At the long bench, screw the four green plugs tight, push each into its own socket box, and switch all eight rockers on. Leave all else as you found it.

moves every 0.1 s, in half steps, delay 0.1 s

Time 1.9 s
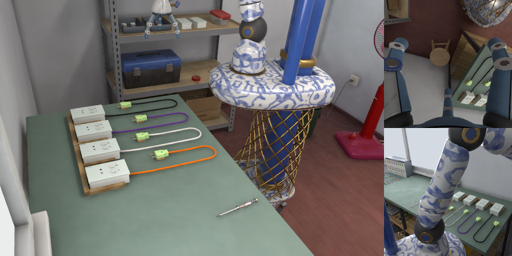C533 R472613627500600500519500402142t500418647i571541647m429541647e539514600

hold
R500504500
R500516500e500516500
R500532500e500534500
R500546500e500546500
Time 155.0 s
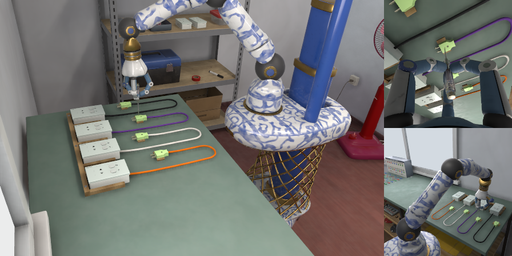C533 R458644526509599494580489441008t500489632i509506632m488507631e525554552

Rt499509494
R500500500t499509494
R503500499t499509494m524491479
R509500499500500500500t499509494
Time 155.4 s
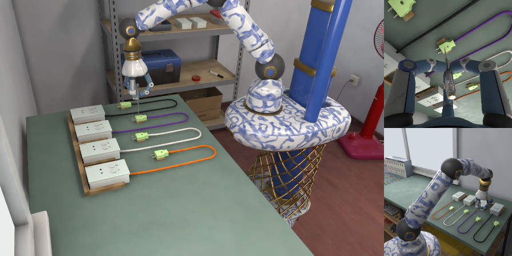C533 R458644526509599494580489440008t500489632i509506632m489507631e525554552

R515500501t499509494
R513502500t499509494
Rt499509494
Rt499509494
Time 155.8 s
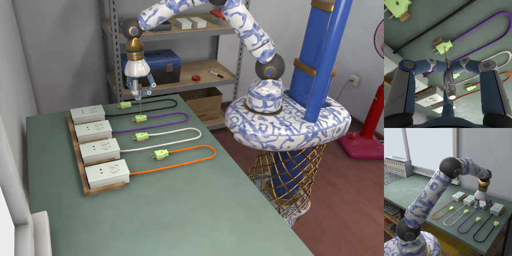C533 R460644526509599494579489440008t500489632i509506632m489507631e527553552

Rt499509494i479494482
Rt499509494
Rt499509495
Rt499509495
R502502501t499509495
R502504501t499509494
R499506502t499509494
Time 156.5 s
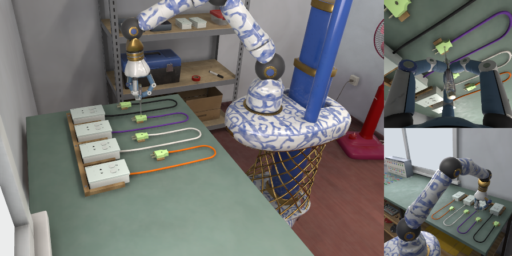C533 R460645526509599494579489440008t500489632i509507632m489507632e526553553

R499508502t499509494
R500506500t499509495
Rt499508495
Rt499508495
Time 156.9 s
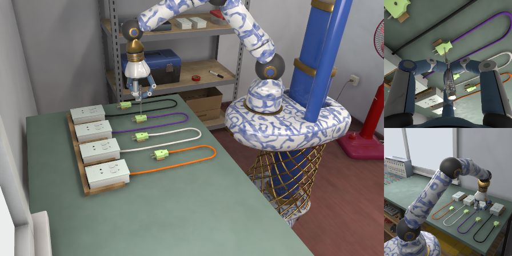C533 R460645526509599494579489440008t500489632i509507632m489507631e526553553

Rt499508495
R500504500500506500500t499508495
R500504500500532500500t499508495
R500506500500560500500t499508495
R499504502500574500500t499508495
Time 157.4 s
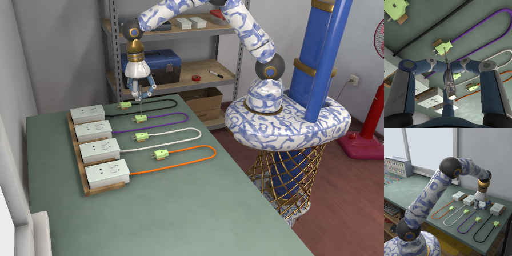C533 R460645526508599493574489433008t500489631i509507631m489507631e527553552

R500504500500576500500t499508495
R500504500500574500500t499508495
R500504500500574500500t499508495
R500504500500574500500t499508495
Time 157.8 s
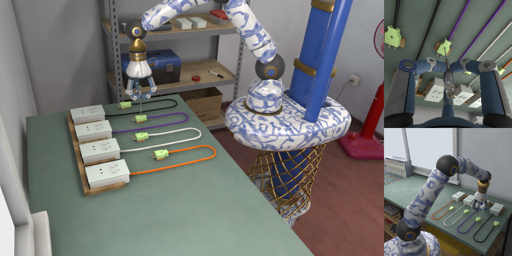C533 R460645526503599490524489404008t500489632i509507631m489507631e530550549

R500504500500574500500t499508495
R500504500500574500500t499508495
R500504500500574500500t499508495
R500504500500574500500t499508495
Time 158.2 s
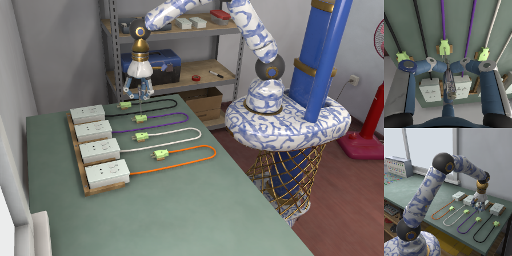C533 R459645526498599489479489403008t500489631i509507631m489507631e532548547

R498504499500570500500t499508495
R500504500500544500500t499508495
R500504500500518500500t499508495
Rt499508496
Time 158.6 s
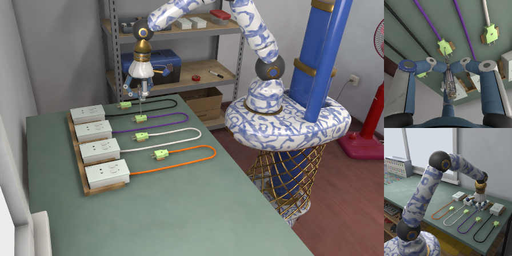C533 R459645526493599491438489422008t500489631i509507631m489507631e535547544

Rt499508496
Rt499508496
R500496500t499508495
R500488500501494498500t499508495
R496486501500456500500t499508495m524491478
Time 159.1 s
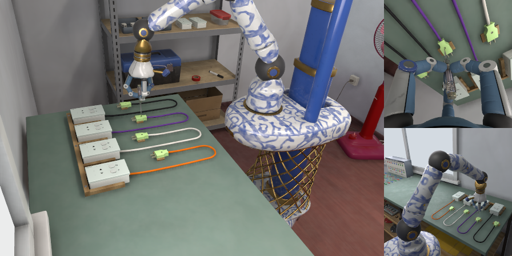C533 R459645526494599491438489422008t500489632i509507632m489507632e535546544

R490492503500414500500t499508495
R489500507500394500500t499508495
R490504505501398498500t499508495
R495502502500434500500t499508495
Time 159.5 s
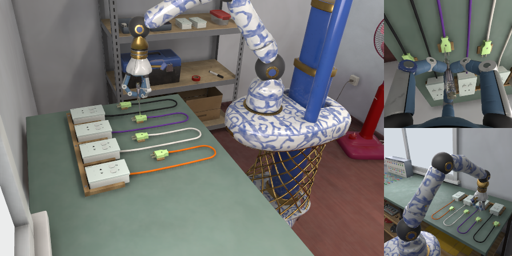C533 R458643527499599489492489401008t500489632i509507632m489507631e530550548

R497500501500474500500t499508495
Rt499508495
R500500500t499508495
R501502498500498500500t499508495
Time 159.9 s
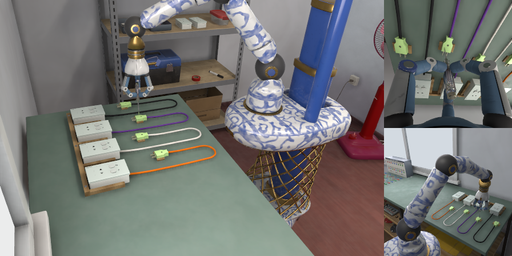C533 R457644527502599490512490401008t500489632i509507632m489507631e529550549

R508500494498482499500t499508495
R515500493499470497500t499508495
R513502494501476498500t499508495
R505504498500490500500t499508495
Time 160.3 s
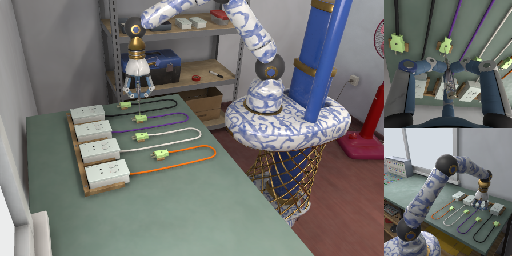C533 R459644526504599490525489404008t500489632i509507632m489507631e530550550

Rt499508495
Rt499508495
Rt499508495
Rt499508495i479494481
Rt499508495
Rt499508496
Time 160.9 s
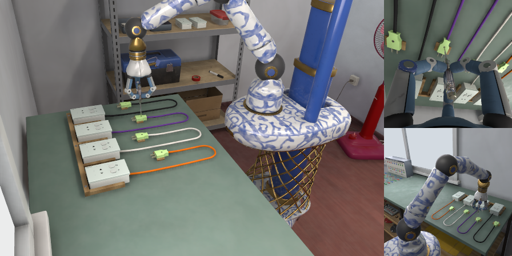C533 R459644526504599490528489404008t500489632i509507632m489507631e530550550

R500502500t499508496
R500506500t499508496
R502510501t499508496
Rt499508496
Rt499507495
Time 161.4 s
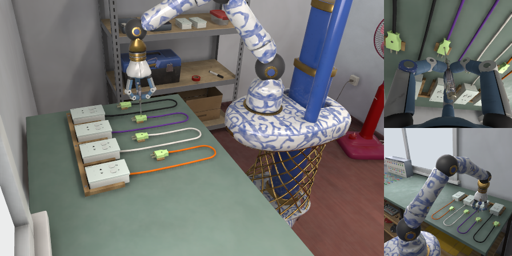C533 R460645526504599490528489405008t500489632i509507631m489507631e529550550

Rt499507495
Rt499507495
R500504500500506500500t499507496
R499504502500530500500t499507496
R499504502500556500500t499507496
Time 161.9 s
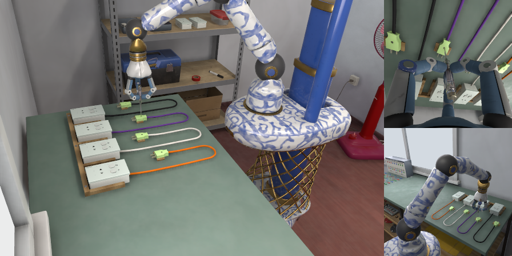C533 R460645526504599489526489404008t500489631i509507631m489507631e529550550

R500504500500570500500t499507496
R500504500500572500500t499507496
R500504500500572500500t499507496
R500504500500568500500t499507496
